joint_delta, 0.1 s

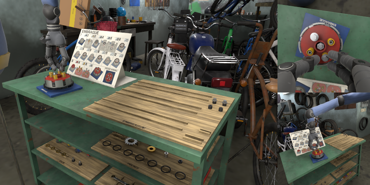R joints 88 4 -104 80 -76 -1 92, 772 157 114, 1 0 -100, 27 96 1, 18, tips 0 -21 177, 15 20 178, -15 20 178. Torso joints 786. Base. Camera -171 -511 403, 90 24 -37, 25 -97 0

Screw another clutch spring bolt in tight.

R522493467502525525261501t500500501i500500500m500500500 T499
